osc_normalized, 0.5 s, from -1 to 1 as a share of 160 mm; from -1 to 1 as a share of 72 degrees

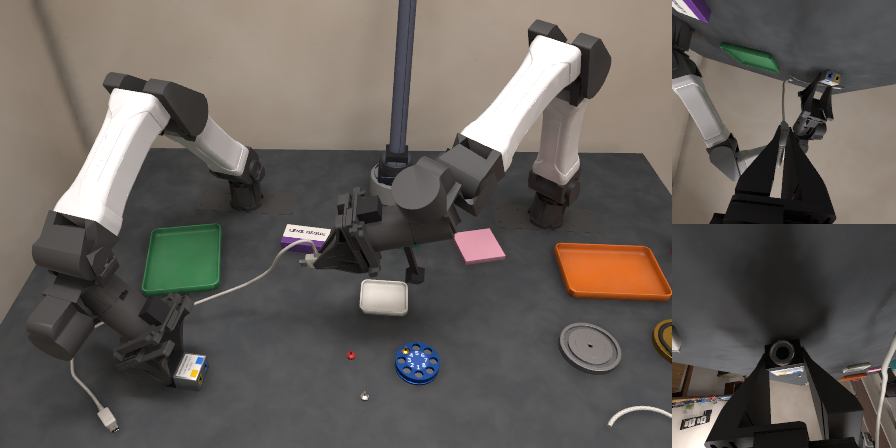R 474 -324 22, 5 60 -80, -100 9 1, 44. L 368 -106 156, -3 -94 -34, 100 1 -10, 9. Camera 918 -33 725, -74 -7 -67, -9 100 0

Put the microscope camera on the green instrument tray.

[-0.331, 0.065, 0.493, -0.004, -0.017, -0.002, 0.11, 0.000, 0.000, 0.000, 0.000, 0.000, 0.000, 1.00]
